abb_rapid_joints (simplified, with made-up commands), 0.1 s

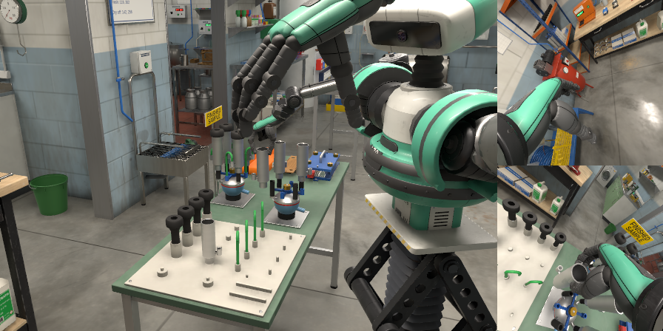R joints 76 127 -92 117 74 -40 30, 268 -597 296, 0 1 -100, 86 -51 -1, 35, tips 15 21 124, 25 71 125, 6 71 125, -10 42 56, -22 42 51. L joints 16 114 20 89 112 -87 7, 381 458 669, 0 1 -100, -100 0 0, 96, tips 15 12 123, 21 -106 124, 4 -106 125, -13 -107 122, -28 -104 102. Torso joints 387. Base. Camera 486 902 780, -11 -94 -34, -99 11 -1
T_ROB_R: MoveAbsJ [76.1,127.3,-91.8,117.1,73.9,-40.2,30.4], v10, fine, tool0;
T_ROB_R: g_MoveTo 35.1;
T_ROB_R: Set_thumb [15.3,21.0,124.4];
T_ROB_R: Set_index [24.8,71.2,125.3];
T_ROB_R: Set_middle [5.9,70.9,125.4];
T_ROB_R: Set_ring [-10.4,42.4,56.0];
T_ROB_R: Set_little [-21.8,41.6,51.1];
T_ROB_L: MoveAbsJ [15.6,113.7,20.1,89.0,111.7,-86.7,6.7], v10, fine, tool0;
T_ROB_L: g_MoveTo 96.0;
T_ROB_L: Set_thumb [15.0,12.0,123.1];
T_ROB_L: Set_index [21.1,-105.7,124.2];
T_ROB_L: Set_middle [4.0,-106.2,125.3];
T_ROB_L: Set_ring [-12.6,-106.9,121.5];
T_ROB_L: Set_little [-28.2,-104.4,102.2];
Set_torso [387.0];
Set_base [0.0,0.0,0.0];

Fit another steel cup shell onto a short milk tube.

T_ROB_R: MoveAbsJ [76.3,128.0,-90.5,118.9,61.5,-50.4,55.8], v200, fine, tool0;
T_ROB_R: g_MoveTo 20.6;
T_ROB_R: Set_thumb [18.1,50.1,116.1];
T_ROB_R: Set_index [22.0,56.9,121.5];
T_ROB_R: Set_middle [5.7,56.5,120.4];
T_ROB_R: Set_ring [-10.2,42.3,56.0];
T_ROB_R: Set_little [-21.1,40.7,51.8];
T_ROB_L: MoveAbsJ [15.5,113.5,20.0,89.1,111.5,-86.6,6.7], v10, fine, tool0;
Set_torso [387.9];
